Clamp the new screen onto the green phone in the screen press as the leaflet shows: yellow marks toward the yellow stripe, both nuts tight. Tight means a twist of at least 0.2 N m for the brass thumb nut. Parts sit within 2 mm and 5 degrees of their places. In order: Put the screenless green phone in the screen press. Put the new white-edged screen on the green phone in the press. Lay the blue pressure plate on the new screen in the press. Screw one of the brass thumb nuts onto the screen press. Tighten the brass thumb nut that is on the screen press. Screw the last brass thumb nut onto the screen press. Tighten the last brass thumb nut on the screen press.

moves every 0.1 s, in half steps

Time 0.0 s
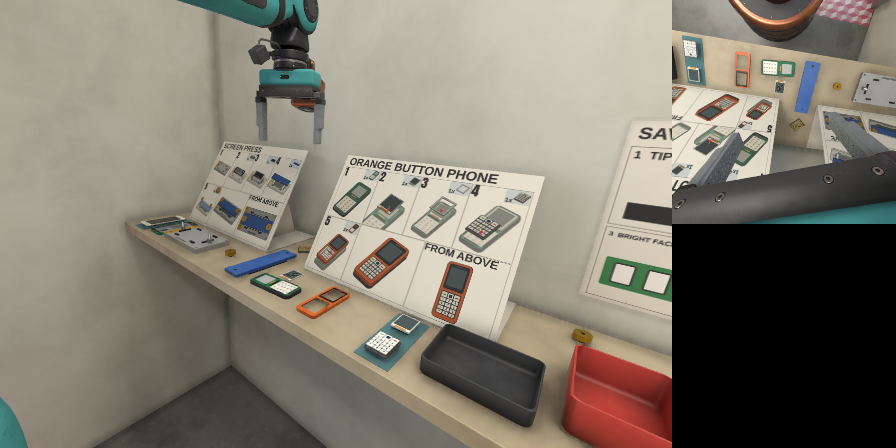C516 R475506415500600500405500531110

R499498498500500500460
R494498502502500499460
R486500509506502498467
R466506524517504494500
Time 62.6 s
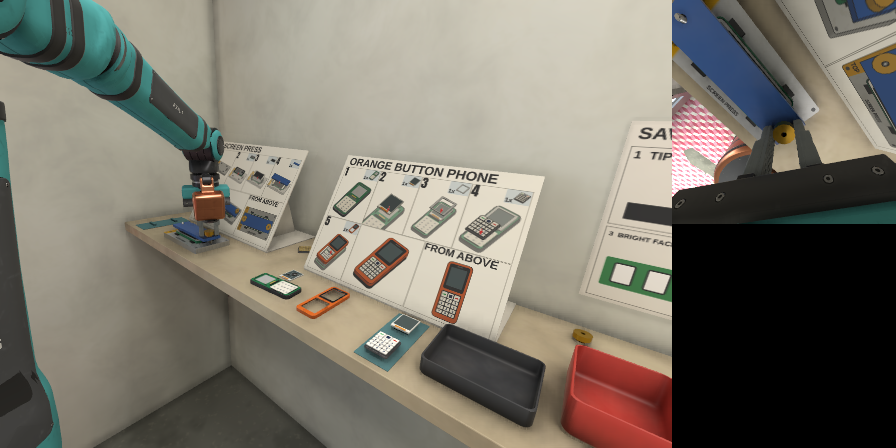C516 R417571449500600500594500535026

R501498498500536500500
hold
hold
hold
R502498499500482500515
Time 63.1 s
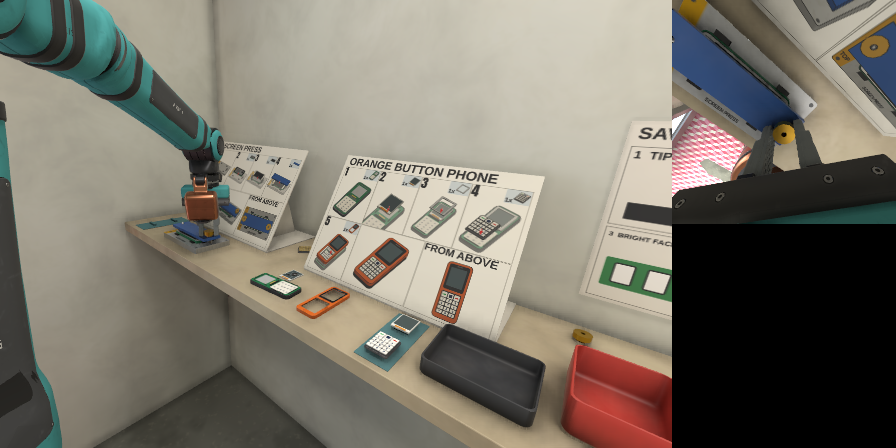C516 R417571449500600500597500526026

R502498499500458500510
R501498498500422500500
R501498498500394500500
R499498497500376500500
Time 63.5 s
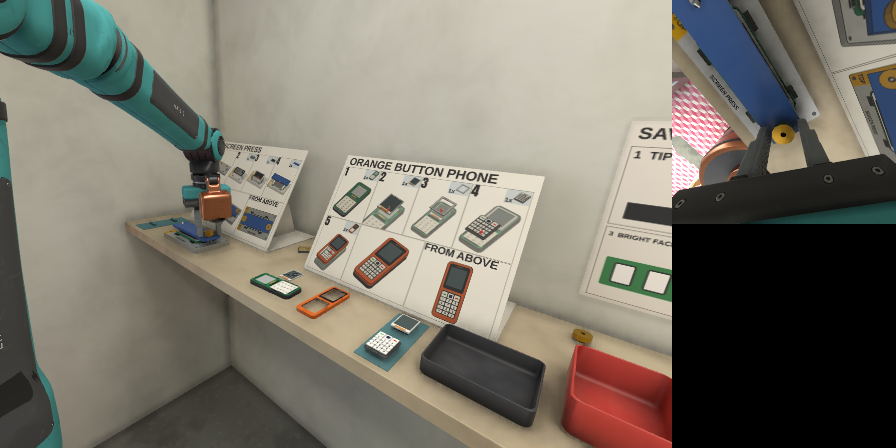C516 R417571449500600500580500560036

R501498498500370500500
R500496497500368500500
R501496497500366500500
R499498498502366499500
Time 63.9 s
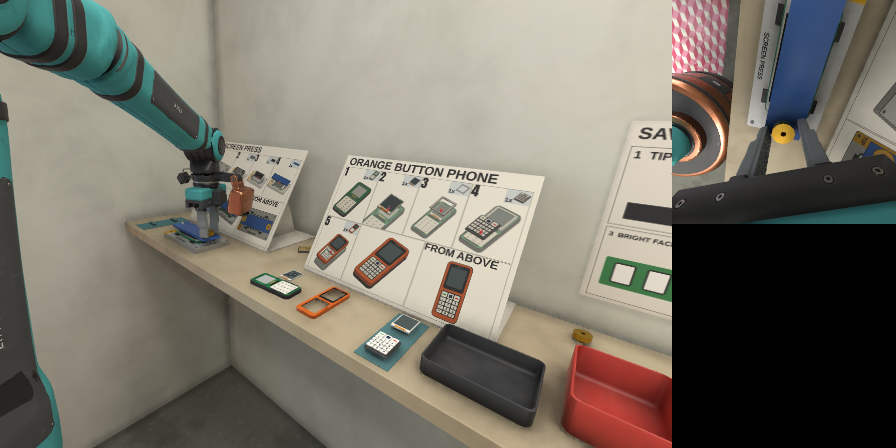C516 R417571449500600499512501599036

R500498498502368500500
R500498498502368500500
R501496498500368500500
R501498498500368500500
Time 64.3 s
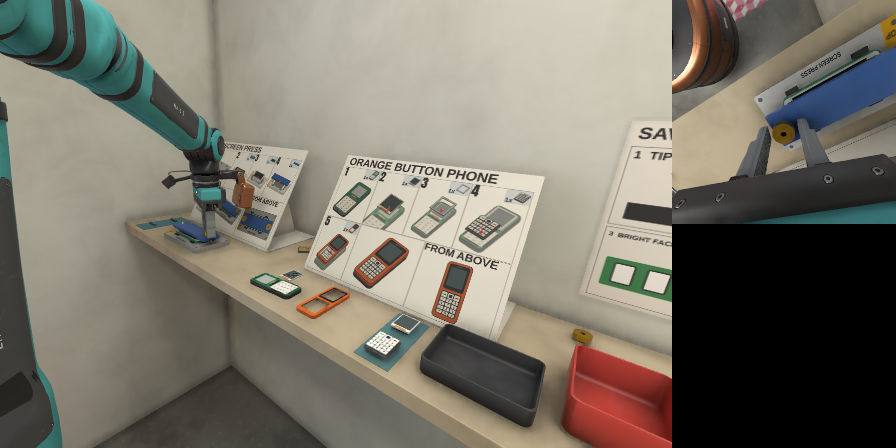C516 R417571449500600500437500577036

R501498498500368500500
R500498497501368502500
R501498497501368502500
R501498498500368500500
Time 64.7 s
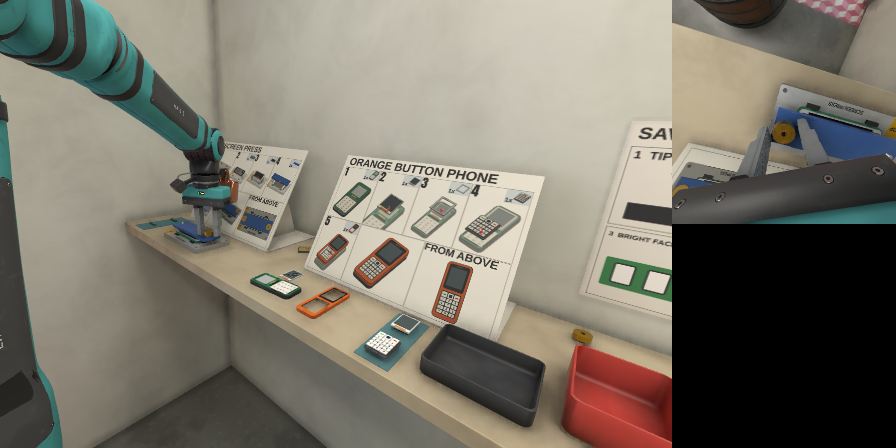C516 R417571449500600500400500508036

R502498498500368500500
R500496498500368500500
R501496498502368501500
R501496498502372501500
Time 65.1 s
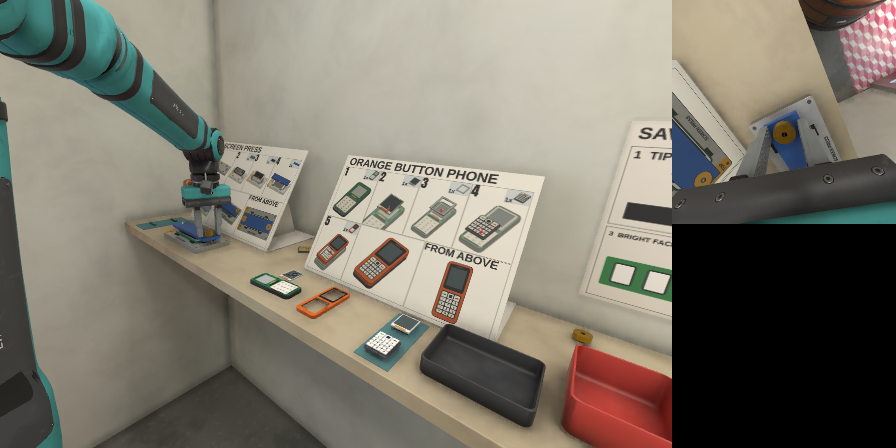C516 R417571449500600500425500434036

R501498499500392500500
R500498500498418501500
R499498498498452501500
R499498498500478500500
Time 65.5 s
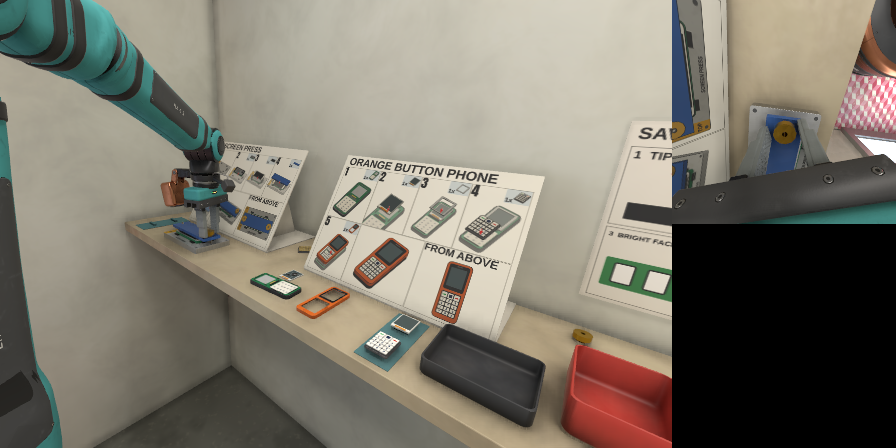C516 R417571449500600500471500404036

hold
hold
R501498498500504500485
R501498498500518500500
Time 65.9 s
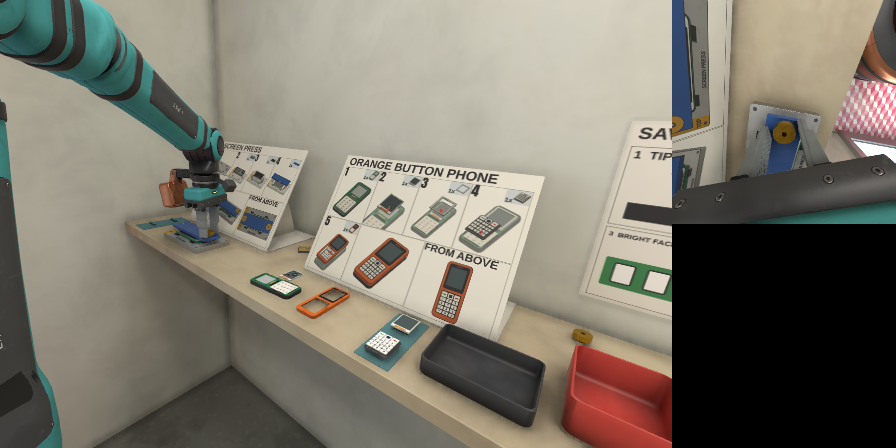C516 R417571449500600500474500404027

R502498499500538500500
R502498499500572500500
R502498499500602500500
R502498499500624500500
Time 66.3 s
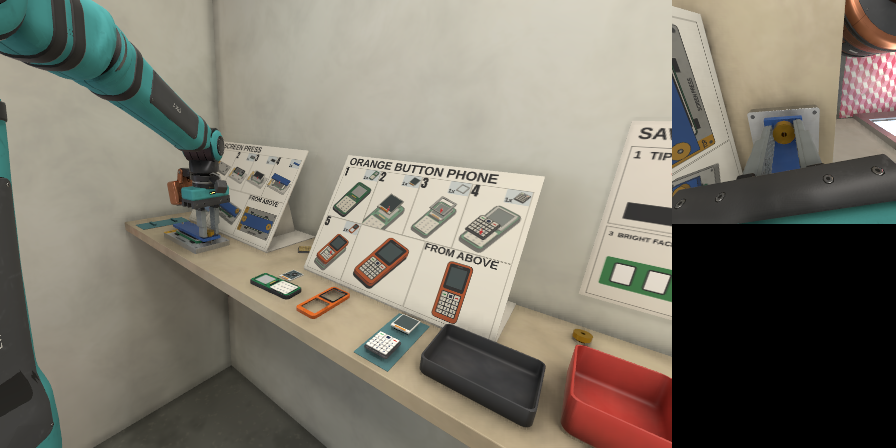C516 R417571449500600500441500419026

R502498499500630500500
R501498499500630500500
R501498498502630501500
R501498498502630501500
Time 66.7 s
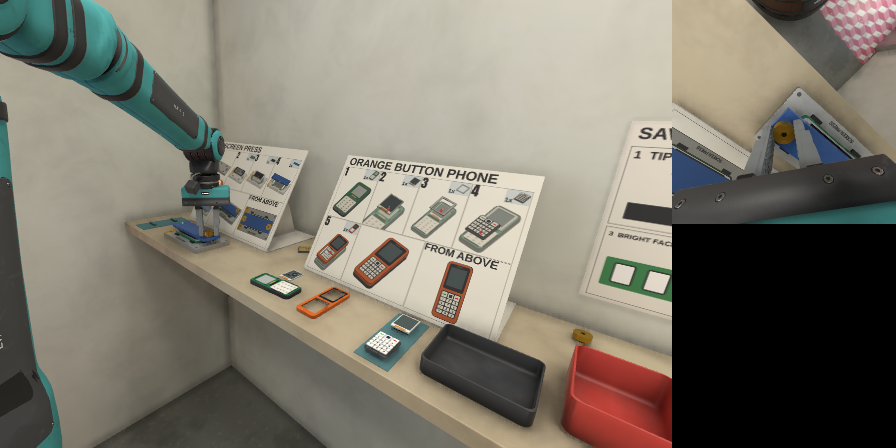C516 R417571449500600499401500485026

R500498498502628500500
R502498500500608500500
R502498500500584500500
R502498499500550500500
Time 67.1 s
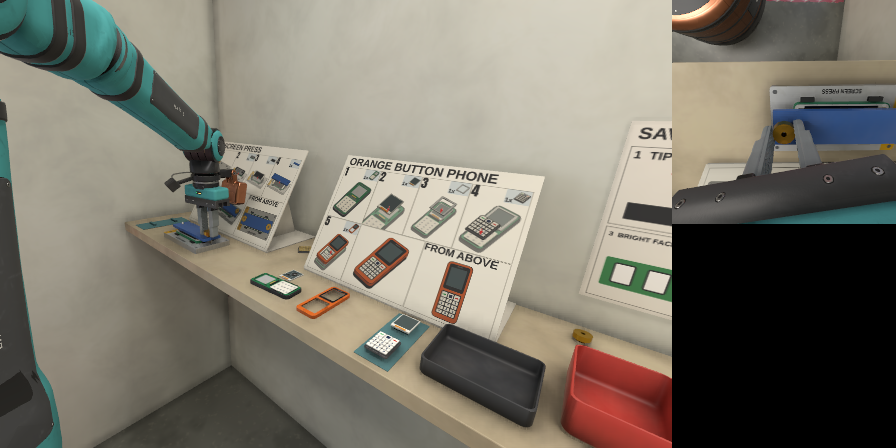C516 R417571449500600500414500550026

hold
hold
hold
hold
R502498499502520499490
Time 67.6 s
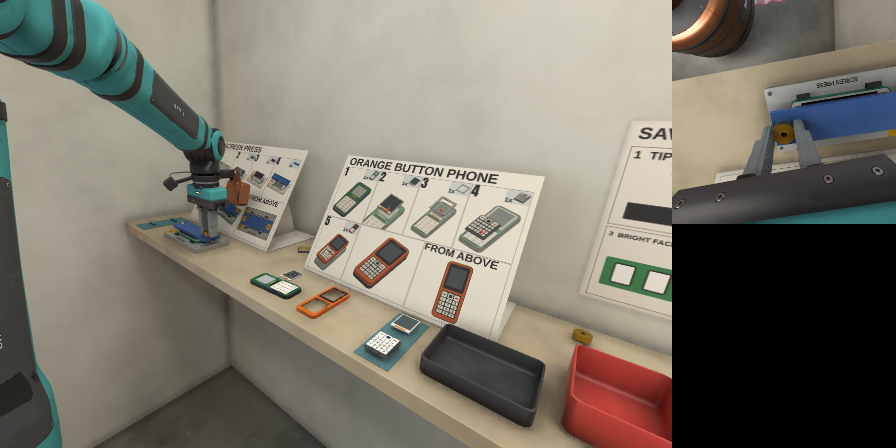C516 R417571449499600500419500559026

R502498499500540500500
R502498499500556500500
R501498499500560500500
R501498499500562500500
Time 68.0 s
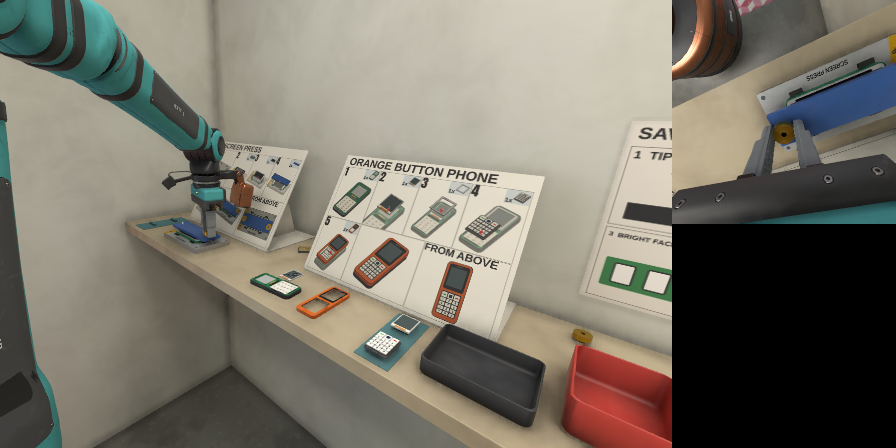C516 R417571449499600500439500579026

R501498498500562500500
R501498498500562500500
R501498498498562499500
R501498498498562499500
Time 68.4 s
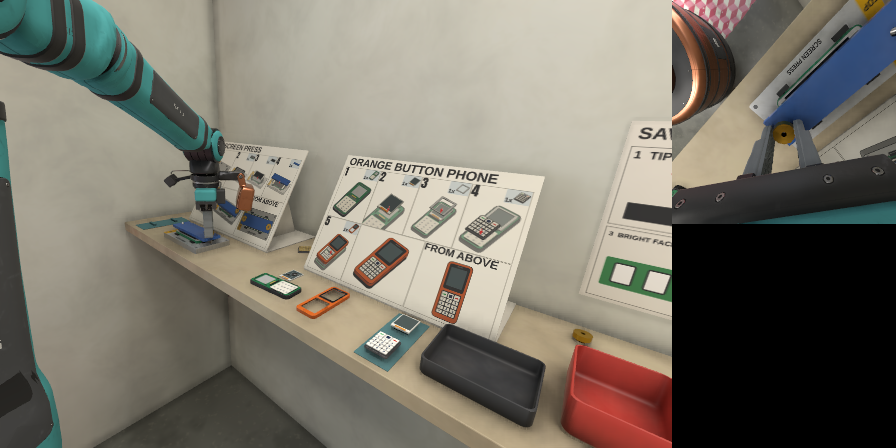C516 R417571449500600500472500596026

R501498498498560499500
R500498498500496500500
hold
hold
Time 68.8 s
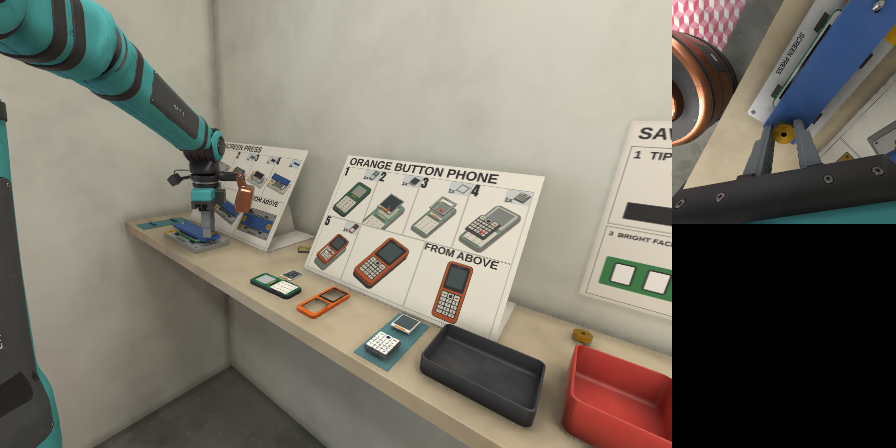C516 R417571449500600500483500599026

hold
hold
R500498498500496500521
hold
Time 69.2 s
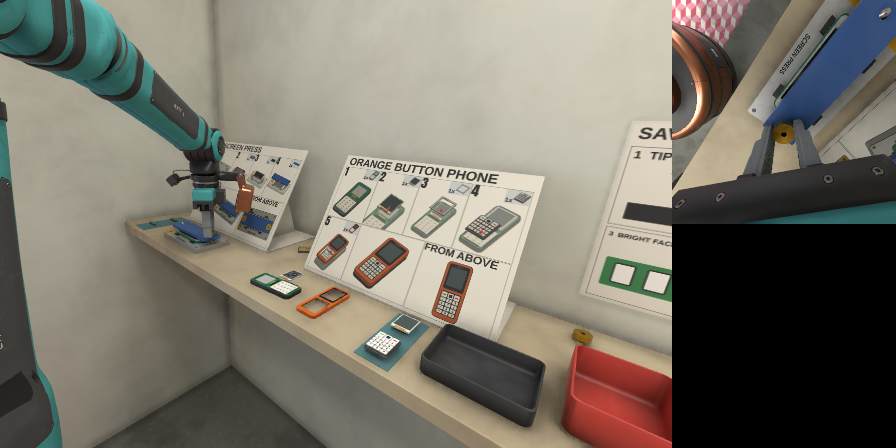C516 R417571449500600500481500598034

hold
hold
R500496498502500500500
hold
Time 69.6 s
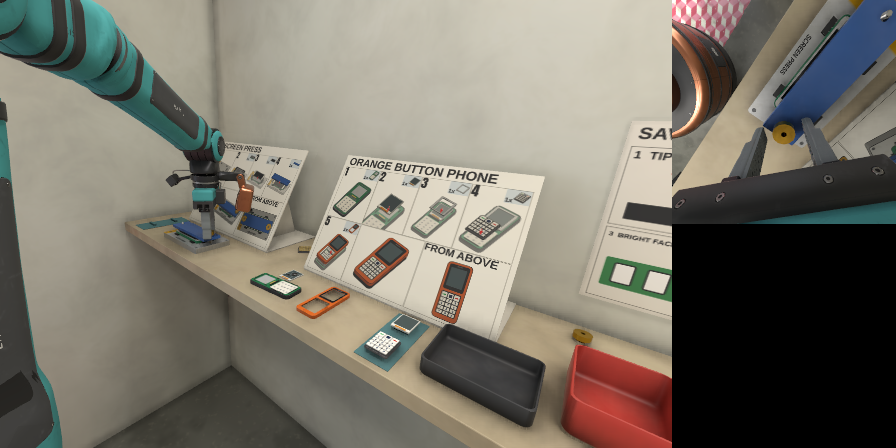C516 R417571449500600500480500598046

hold
R500498498
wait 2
R500484498500500500506
R503468496
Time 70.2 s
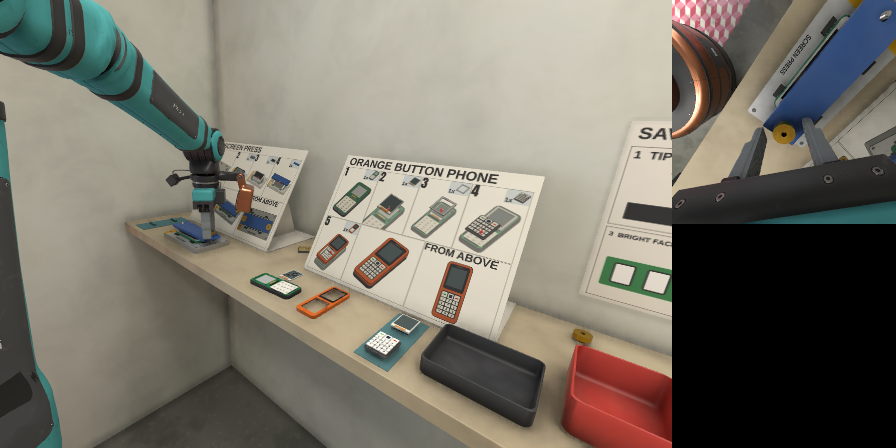C516 R417571449500600500480499598053

R510442490500500498500
R524424481501502494500
R556420457502506488500
R589428435504508480500
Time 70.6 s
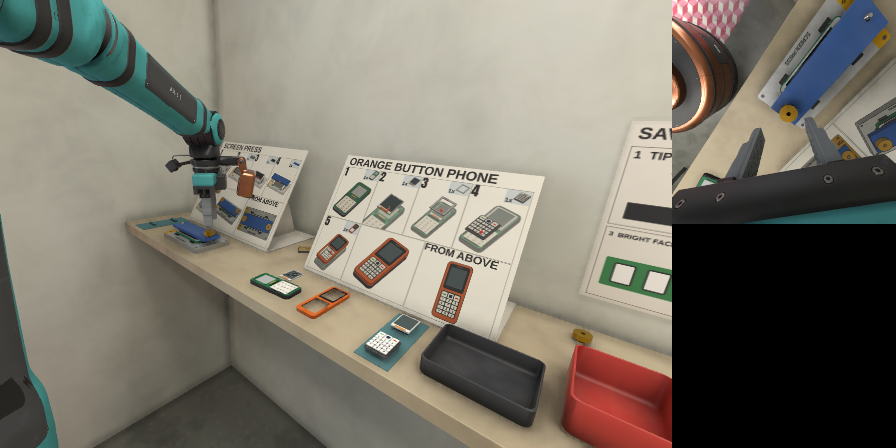C516 R420560446503600501481499598052

R614444417505510474500
R624454409503510472500
R630462405503512472500
R631466403502512472500
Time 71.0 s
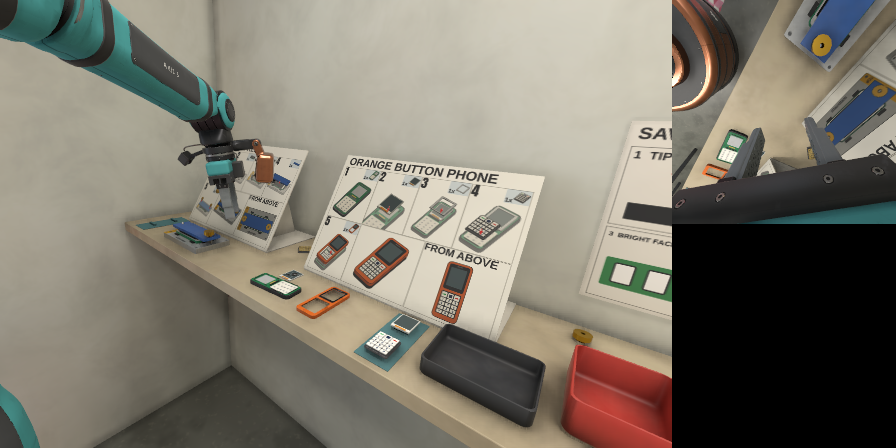C516 R441551432517598503487499599052

R633470401502512474500
R633472403501512474500
R633474403501514476500
R631474403500514478500
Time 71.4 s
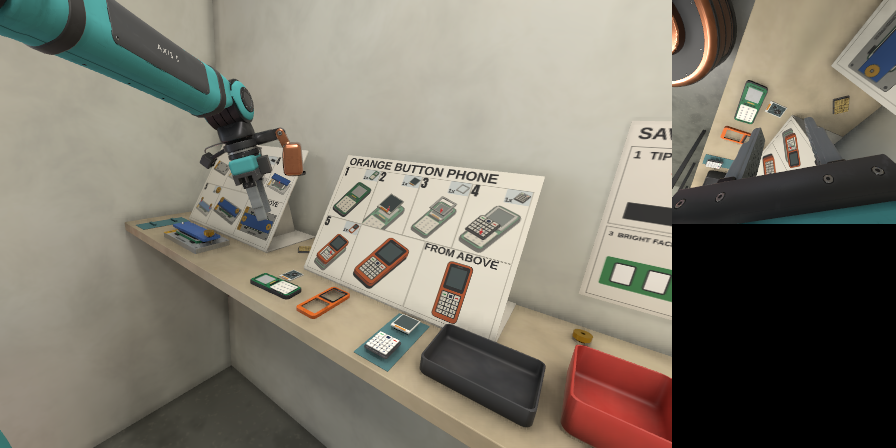C516 R464546415531595503494499600052

R631476403499514482500
R631480404499512484500
R633482406498514486500
R633482407500514488500
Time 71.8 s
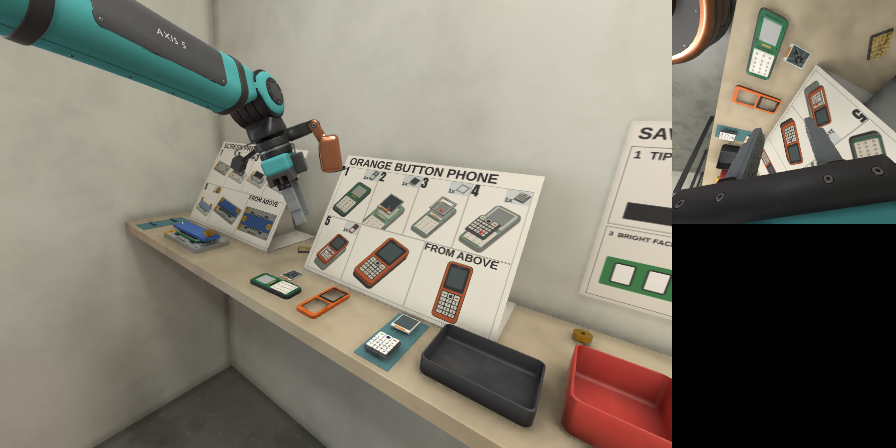C516 R487542399540592500502499600052

R633484407500514490500
R633486408500514492500
R634490411498516496500
R636492414498518500500
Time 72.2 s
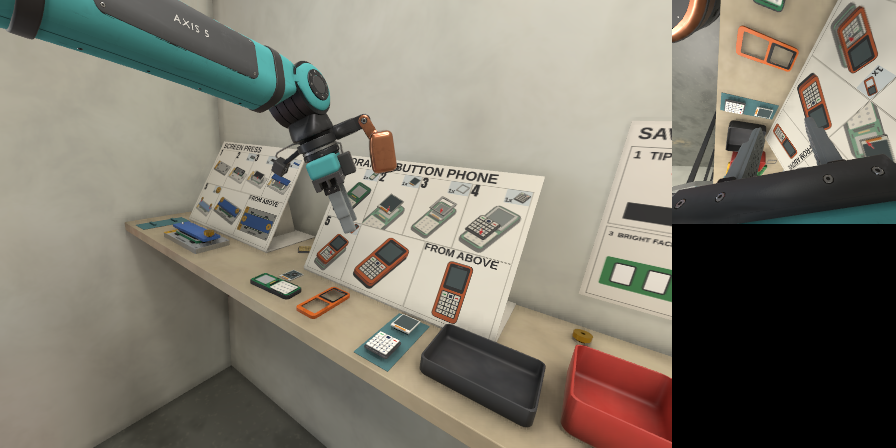C516 R510540383543590496510499599052

R637496417498518502500
R639498419500518504500
R640502422501520506500
R641506426502522510500
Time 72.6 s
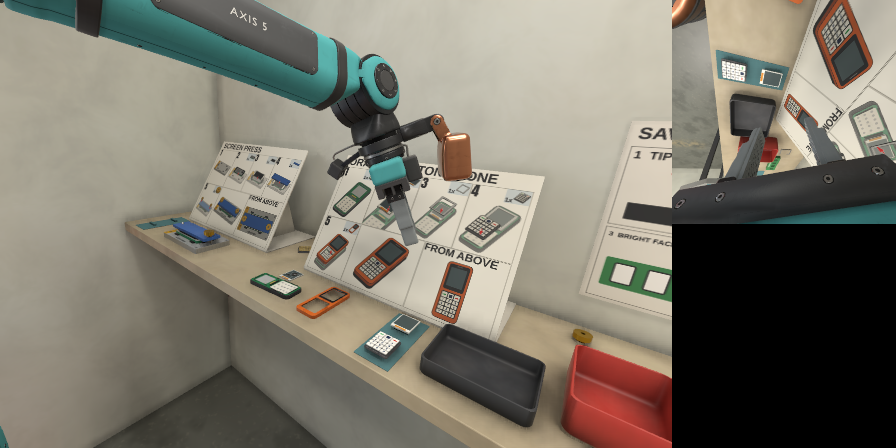C516 R534540370539592492521499598052

R641510432503524514500
R644514438504524517500
R644520445505526519500
R645526453507528521500
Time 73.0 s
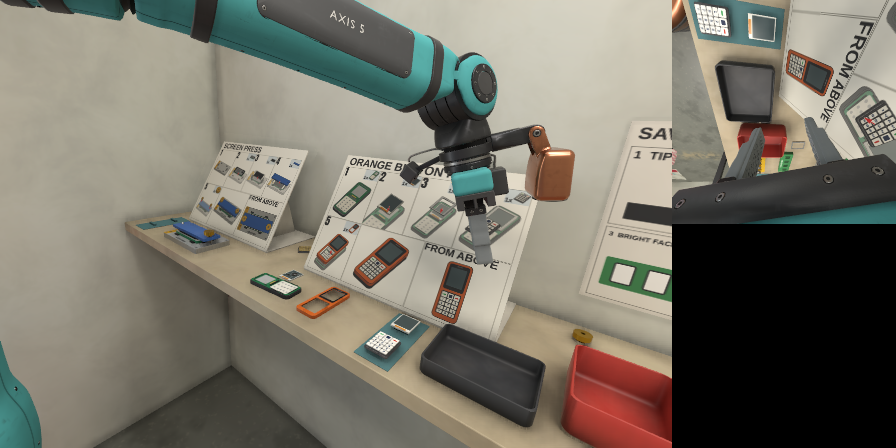C516 R558542359528596490535500594052

R643532460510530522500
R643534469513530525500
R642542477514530524500
R637548488515530524500
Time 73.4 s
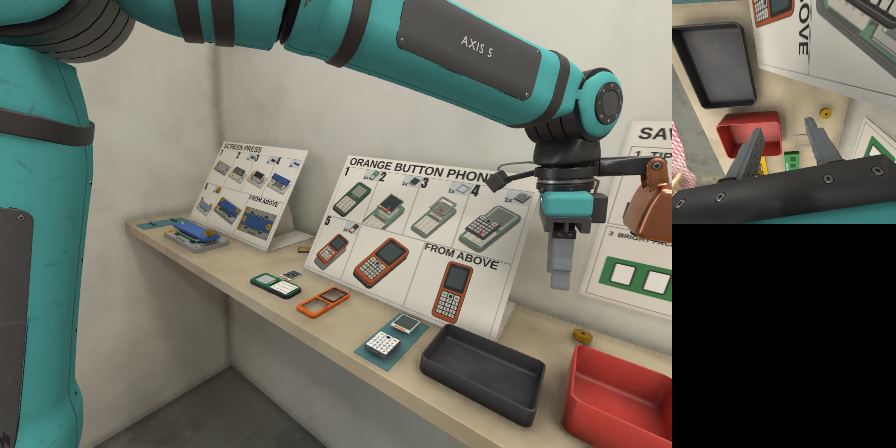C516 R584548353511599493551500586052

R621562507514526520500
R599572526510520515500
R568576539507510510500
R543570545
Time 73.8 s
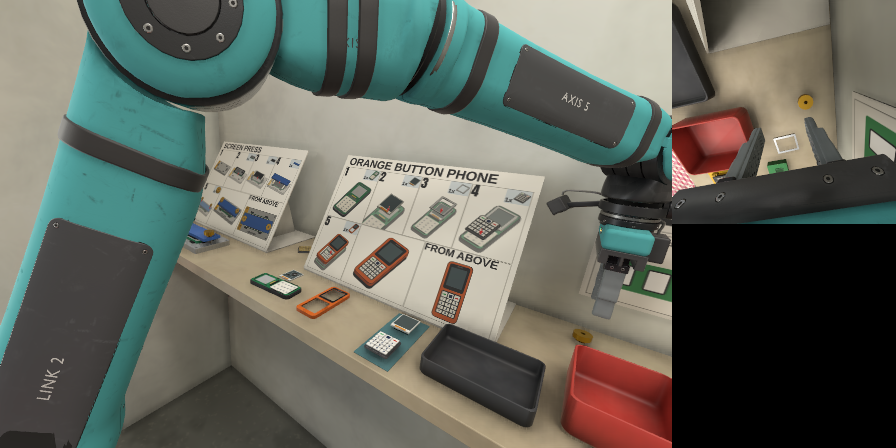C516 R603561356500600499562501578052

R521552539503502500500
R510534528
R504516515
hold
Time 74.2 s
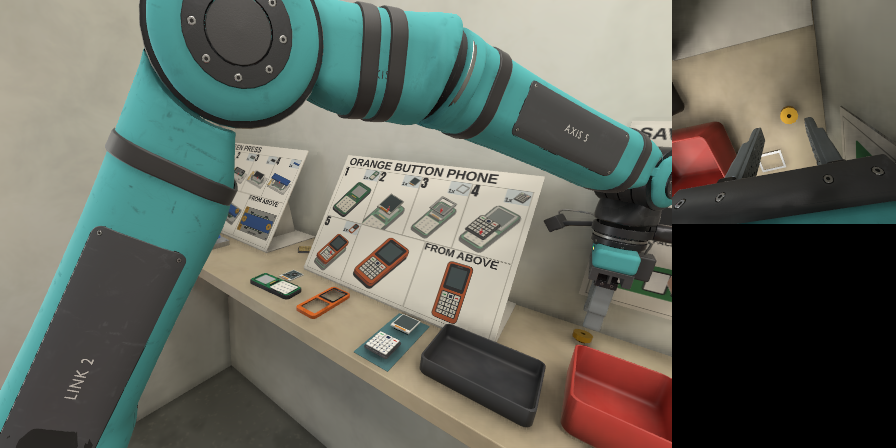C516 R606569362500600500563500578052

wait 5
R496496498
hold
hold
hold
R497502500
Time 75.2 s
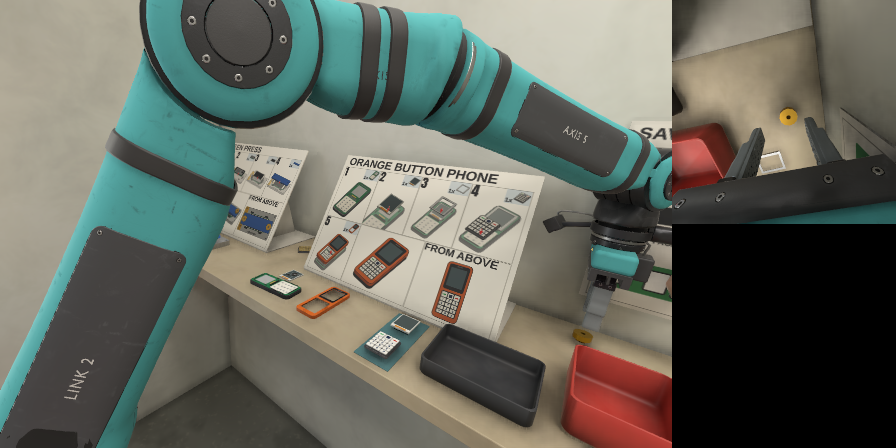C516 R606569362500600501563500578052

R496510498
R494524499
R494534499
R494538499
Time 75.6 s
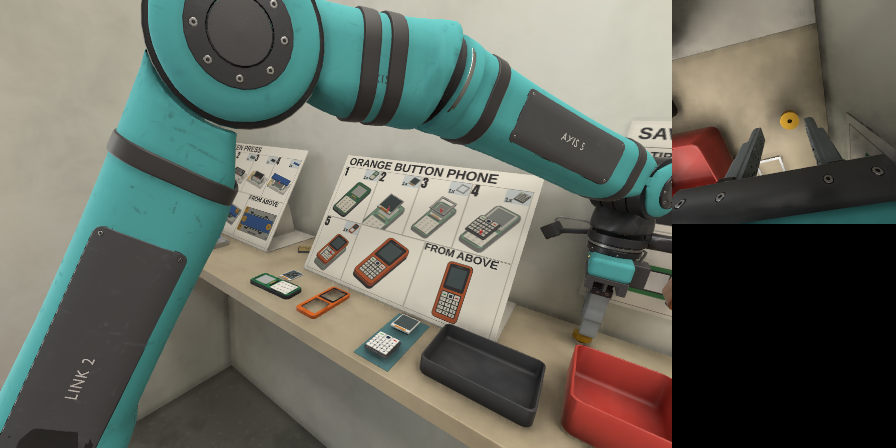C516 R605573362500600501563500578052

R494536499
R496526498
R497516500
R499506498
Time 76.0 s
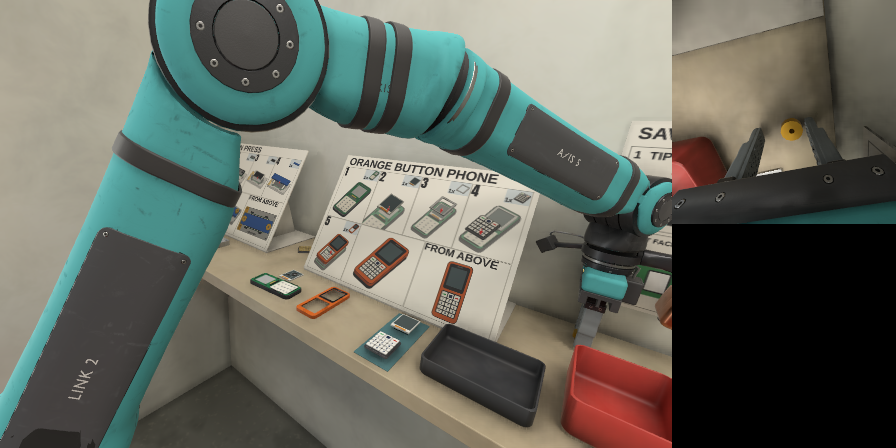C516 R605578362500600501563500578052

hold
hold
hold
R497496500499500498460
R497496500499500498460
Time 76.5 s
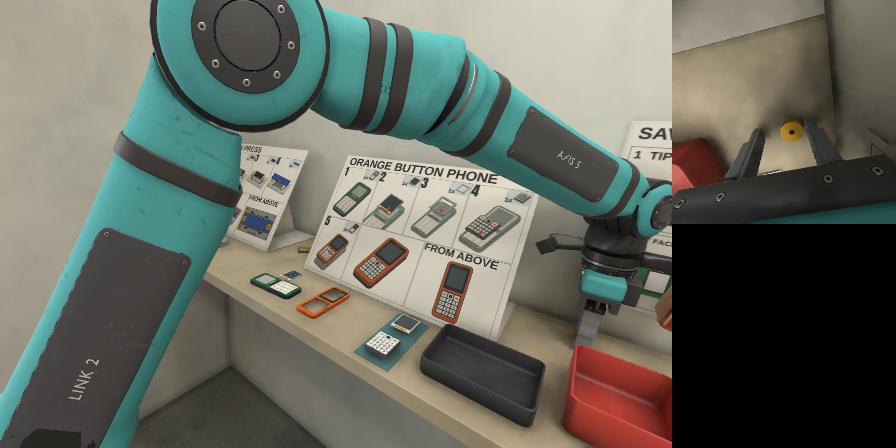C516 R605579362500600500563500578042

R497496500500500500460
R499498498500500500474
R497496497
R497486493
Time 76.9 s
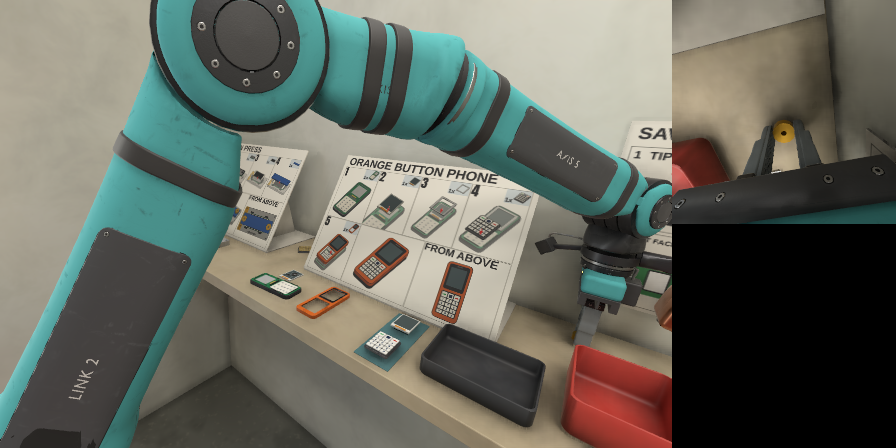C516 R605579362500600500563500578026

R492472484
R486448467
R477426452500496500500
R459406443499484498500
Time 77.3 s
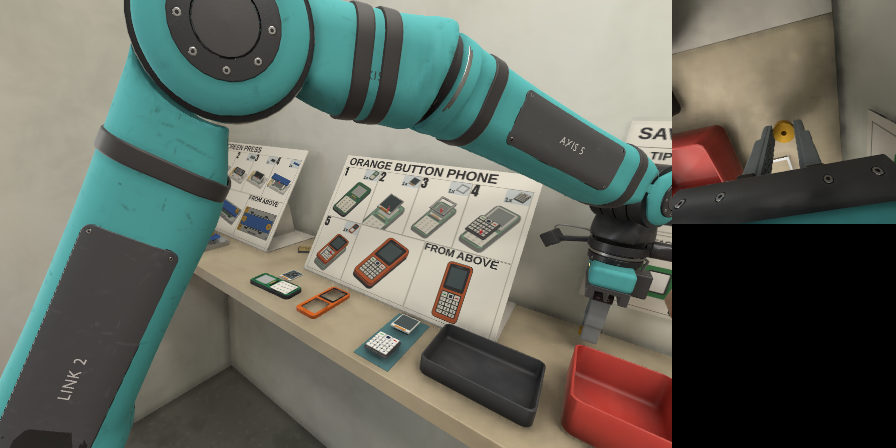C516 R603572357500600500563500578026

R439400446498468494500
R411408465494442489500
R386422486493420486500
R369438507495402482500
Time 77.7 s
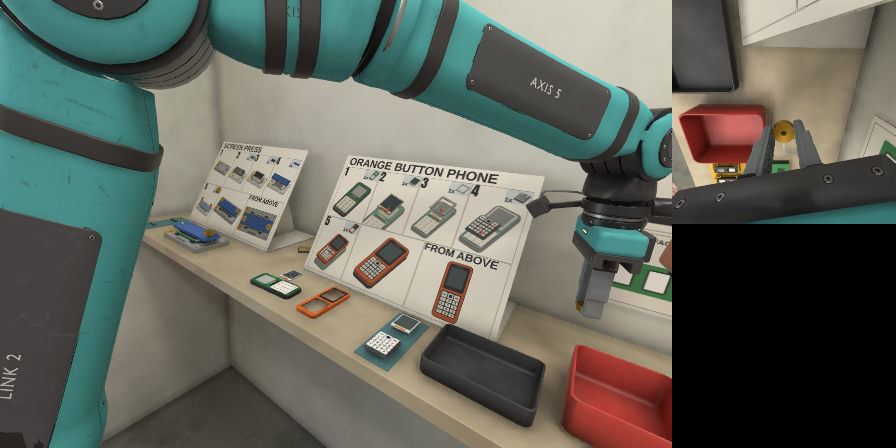C516 R590556351506600498537500593026

R360448521497394482500
R357458530500388482500
R356464538503388482500
R353470547508388485500
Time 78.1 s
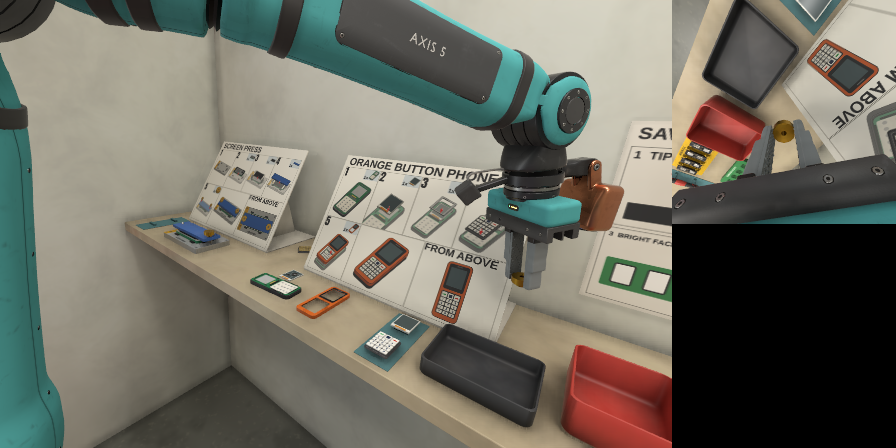C516 R566549355516599504471501596026

R353472551510390486500
R352478560512392490500
R354482564512394491500
R353486570511398494500
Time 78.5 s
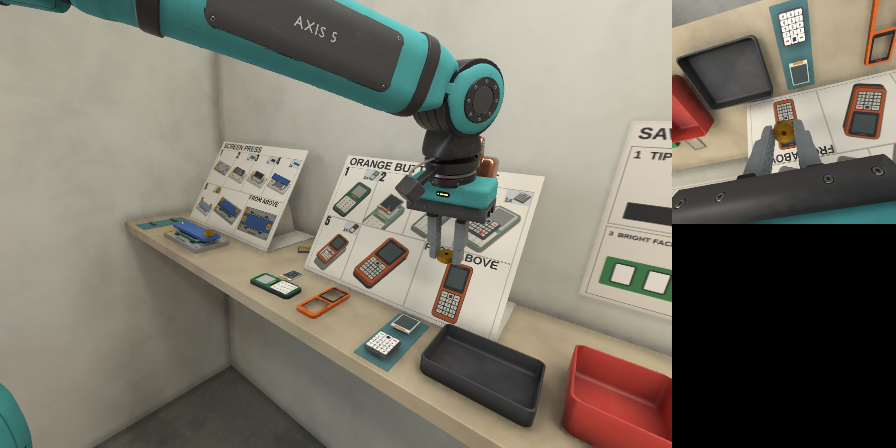C516 R540545365516597521419501558026

R352488572512400496500
R354492574512402501500
R355494577509402503500
R357498579507406505500
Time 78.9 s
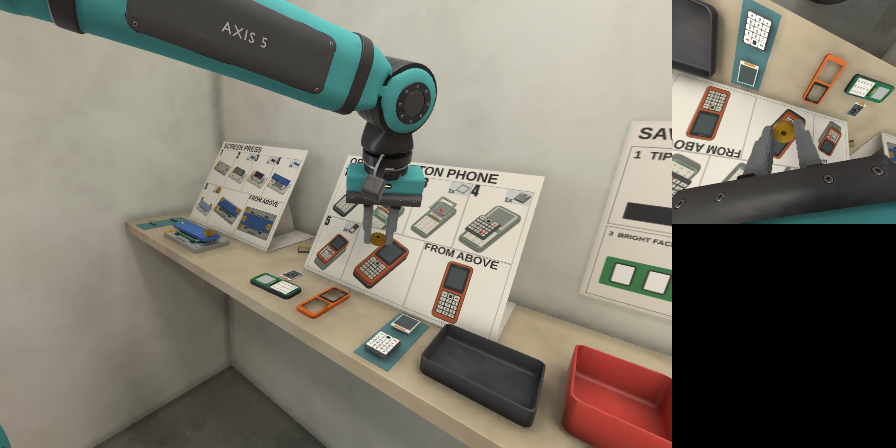C516 R515544378502595531400501502026

R359500581506408504500
R360502582503410505500
R360504583503410503500
R363506584501412503500
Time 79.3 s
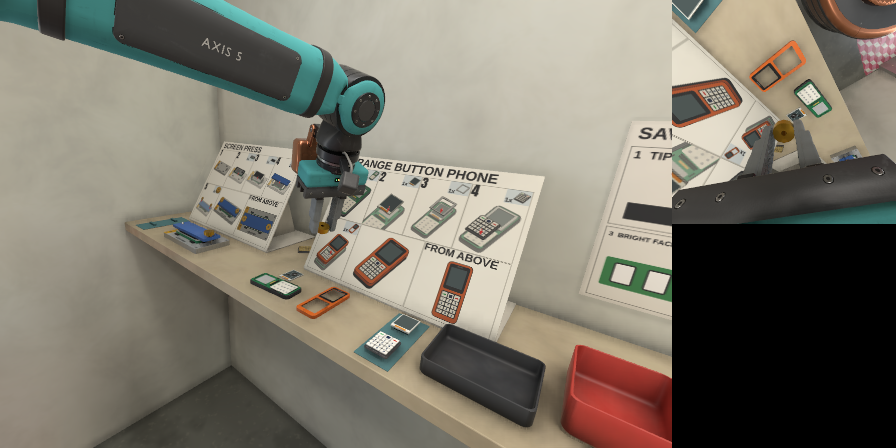C516 R491545392484594529414501449026

R365508584501414503500
R369510585499416502500
R372512586497416500500
R373514588497418500500
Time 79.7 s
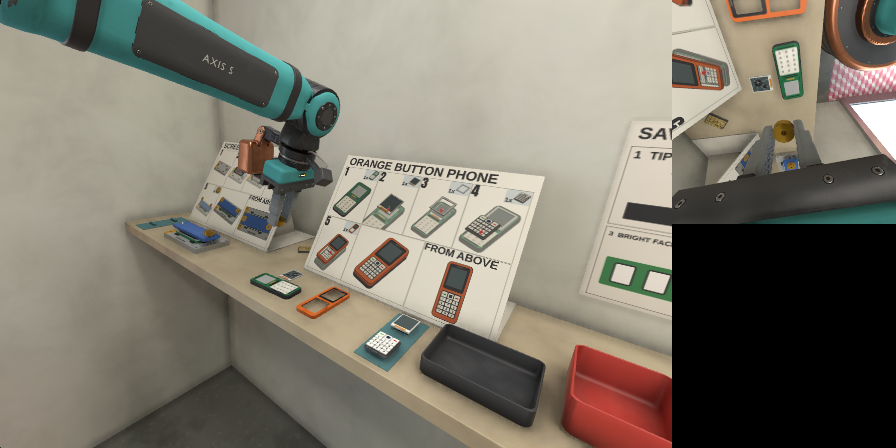C516 R468547407473595516451501413026

R375514587498418496500
R376516588498420494500
R379518589498420492500
R379520592499420492500
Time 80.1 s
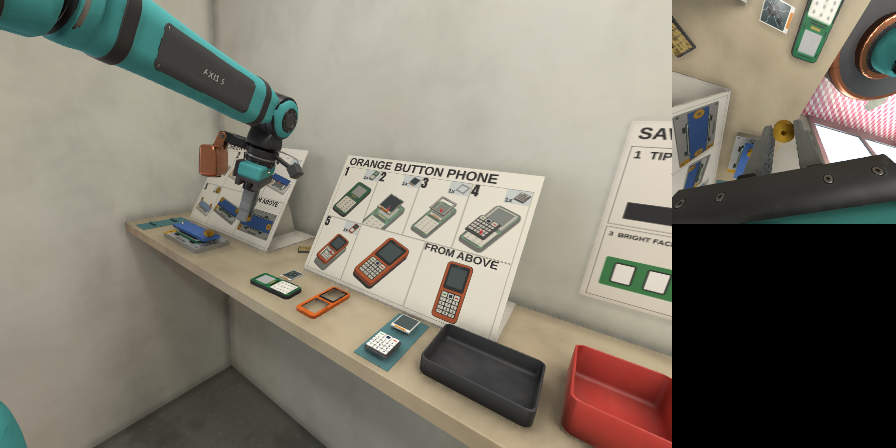C516 R446550422473596501498500400026

R381520593502422490500
R382520595503422490500
R383522595507422489500
R385524598509422488500
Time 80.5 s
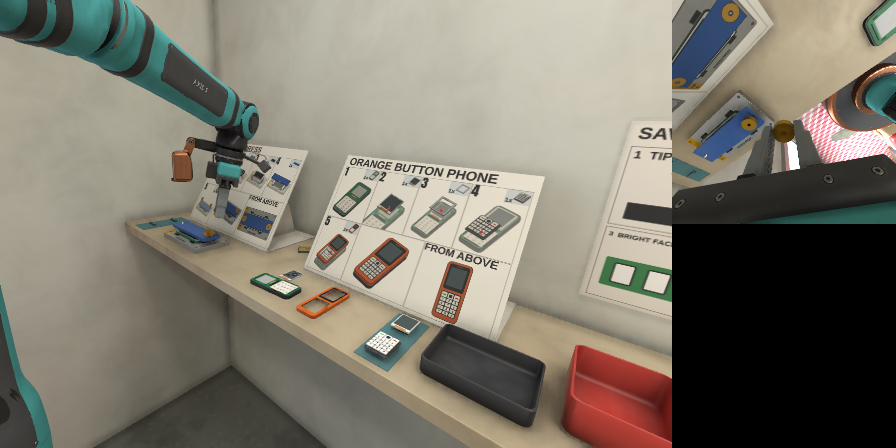C516 R426554438482598491545500411026

R385526598511424488500
R385526599512424489500
R386526600513426490500
R389526598514426492500
